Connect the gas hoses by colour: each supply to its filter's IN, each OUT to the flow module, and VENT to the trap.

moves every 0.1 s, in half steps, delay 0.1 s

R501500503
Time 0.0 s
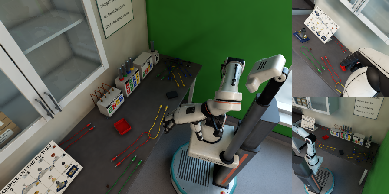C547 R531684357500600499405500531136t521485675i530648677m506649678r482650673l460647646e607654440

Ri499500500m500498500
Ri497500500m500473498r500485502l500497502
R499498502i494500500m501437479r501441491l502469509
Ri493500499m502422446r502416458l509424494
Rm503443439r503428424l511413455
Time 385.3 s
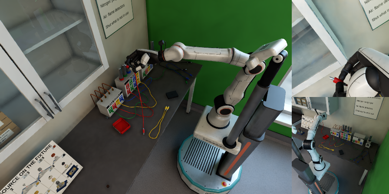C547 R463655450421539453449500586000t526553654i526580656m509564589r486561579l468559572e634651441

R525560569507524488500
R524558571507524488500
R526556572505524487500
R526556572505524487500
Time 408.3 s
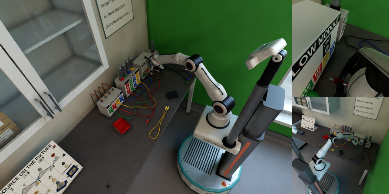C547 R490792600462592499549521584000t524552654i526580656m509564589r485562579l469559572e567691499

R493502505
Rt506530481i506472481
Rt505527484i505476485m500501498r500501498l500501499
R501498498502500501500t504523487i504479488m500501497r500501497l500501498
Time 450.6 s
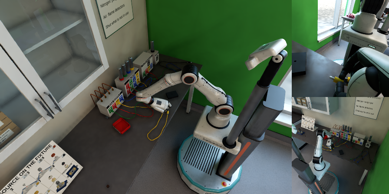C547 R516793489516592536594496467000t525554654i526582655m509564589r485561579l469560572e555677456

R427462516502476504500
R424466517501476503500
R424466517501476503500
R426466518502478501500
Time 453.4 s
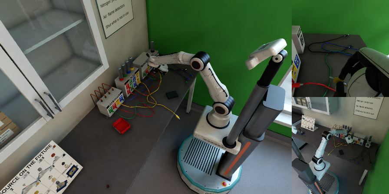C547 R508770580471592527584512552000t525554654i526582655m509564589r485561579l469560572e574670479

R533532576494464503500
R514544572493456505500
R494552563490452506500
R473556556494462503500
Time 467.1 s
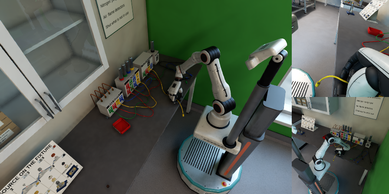C547 R551802509523594475427500432000t525552651i526580653m509562601r486557591l470556582e591668490

Rt503523488i504479488m500500496r500500496l501501496
Rt502518492i503483492m500500496r500501496
Rt501515494i502486494m500500496r500501496l500501497
Rt501513494i502487495m500500496r500501496l500501497
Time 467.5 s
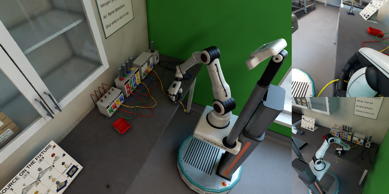C547 R551802509523594475427500432000t527559651i527575652m509562596r486557586l470557577e591668490

Rt500510495i502489496m500500496r500501496l500501497
Rt499511495i500488495m500500496r500501496l500501497
Rt498513494m500501496r500501497l500501497
Ri499487494r499502498l500501498
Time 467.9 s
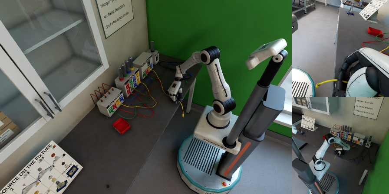C547 R551802509523594475427500432000t528557654i530575655m509562591r486558581l469558574e591668490

Rt499515492i500487493m500502498l500501499
Rr499502499
Rt500515492i502487493r500502499
hold
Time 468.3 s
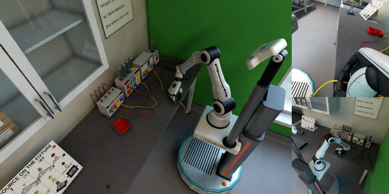C547 R551802509523594475427500432000t527557654i527574655m509564589r485560580l469559572e591668490

hold
R498476499
R495450497500498500500
R491434495500496500500
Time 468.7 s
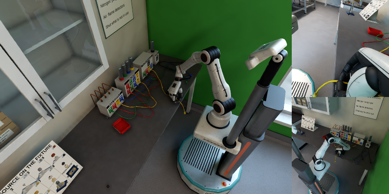C547 R551799509523594475427500432000t526557654i527574655m509564588r486561579l469560572e592666487

R488432493500496500500t501517491i503485492
R483432493t501521488i504482489
R477434492498504499500t502524486i505479487
R473436491498508499500t503527483i506476484
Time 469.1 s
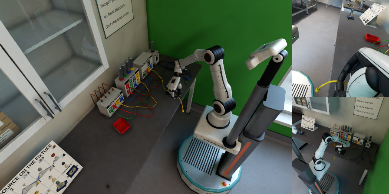C547 R547784507523594476428500430000t526557655i527574655m509564588r486561579l469560572e595661480

R469438494498512499500t503530480i506473481
R467442493498516499500t504533477i507471478
R464442491498518499500
R458444492499520502500
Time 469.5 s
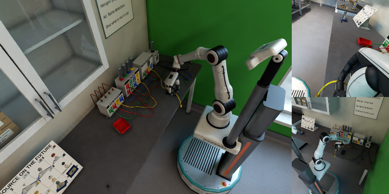C547 R540771506521594473422500438000t526558654i527574655m509564588r486561579l469560572e597658473

R456450493499520502500
R451460493500522500500
R444470493500524500500
R438484495499524502500
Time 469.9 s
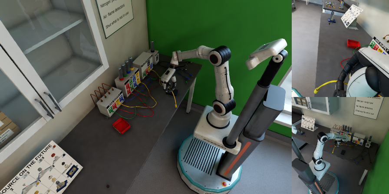C547 R529761504517594470413500451000t526558654i527574655m509564588r486561579l469560572e598656469

R436500496501524503500
R439516502502522501500
R441528510502520501500
R452538523501516503500
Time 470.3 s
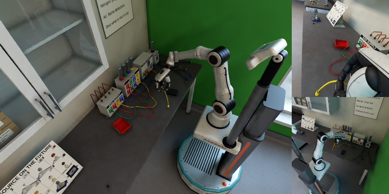C547 R515762504513594467406501466000t526558654i527574655m509564588r486561579l469560572e594657471

R463546532501512503500
R476550539502508504500
R484552544502504504500
R489552547
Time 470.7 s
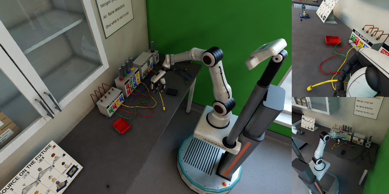C547 R506772511510594466404500474000t526558654i527574655m509564588r486561579l469560572e588663479

R493552549
R493550549
R492548551
R492546551
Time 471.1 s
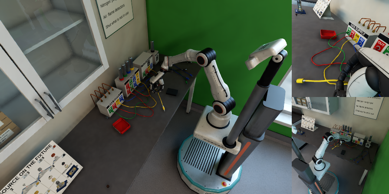C547 R504782520509594466403500474000t526558654i527574655m509564588r486561579l469560572e583669487

R493544553
R492542555
R491540552
R490536545
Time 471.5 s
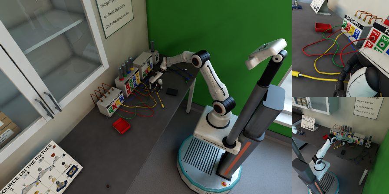C547 R502791532509594466403500474000t526558654i527574655m509564588r486561579l469560572e579679497

R494528535
R498514520
hold
Rt504531479i507472480
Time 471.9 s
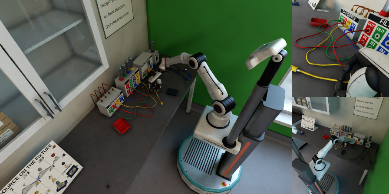C547 R500798540509594466404500474000t526558654i527574655m509564588r486561579l469560572e576687503

R501498498t503527482i506475483m500501498r499501498l500501499
Rt502525484i505477485l500501498
Rt501517489i503485490m500500502r500499501l501499501
Rt499501497i500501498m500498510r500497508l502497507
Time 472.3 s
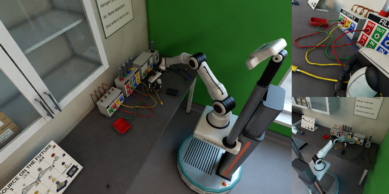C547 R500798540509594467403500474000t526558655i527574655m509565587r485562578l468561571e576687502

Rt498488501i498513501m500497513r500496511l502496509
Rt497487500i497515501m500499510r500498508
Rt498486501i498514502m500500504l500499503
Rt499495500i499505501m500500503r500500503l500500502
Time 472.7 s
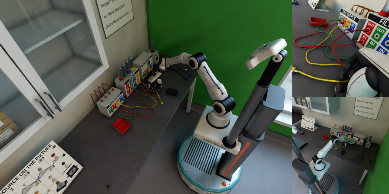C547 R500798540509594467403500474006t524547655i525587656m509562600r486558588l470556580e576687502

Ri500500501m500500503r500500503l500500502
Rt500502500i500498500r500500503l501500502
Rm499500503r500500503l501500502
R501494498t501501500l501500502
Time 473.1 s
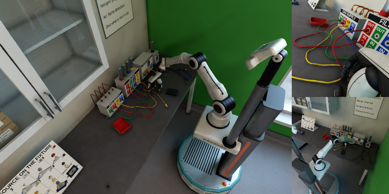C547 R500798540509594467403500474010t524544655i525589657m509562603r486558591l469556582e576687502

R506472497m500500503r500499502l500500502
R512448491l500499502
R530432471500502500500m500500501
R544430447498502499500
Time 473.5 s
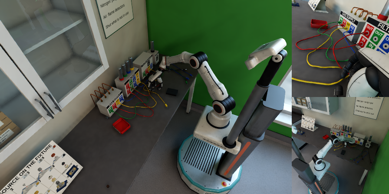C547 R502791539508594467403499474009t525545655i525589657m509562605r486557594l469555585e580680498

R545444420494502499500
R536470403492504498500
R530510402493504496500
R525540415493502496500
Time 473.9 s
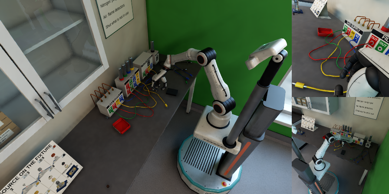C547 R511781521507593464403499478009t525545655i525589657m509562605r486557594l469555585e587666485

R514552451
R506546481496500500500
R503530495
hold
